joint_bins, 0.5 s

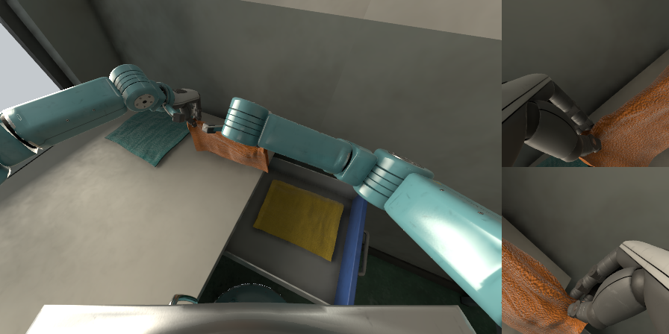R joints 67 7 -69 97 11 -111 86, 538 -25 898, 12 -5 -99, 91 -39 13, 1, tips 15 35 125, 22 52 126, 4 51 125. L joints 80 43 -78 93 54 -51 34, 622 169 896, 11 -5 -99, -91 39 -12, 1, tips 13 -35 125, 18 -50 125, 4 -52 126. Torso joints 262. Base. Head 0 55. Camera 159 0 1305, 57 0 -82, 0 -100 0

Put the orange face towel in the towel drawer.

127 135 130 139 129 123 126 0 128 128 128 128 128 128 128 128 128 128 126 129 135 122 123 137 0 128 128 128 128 128 128 128 129 128 128 128 128 128 128 128
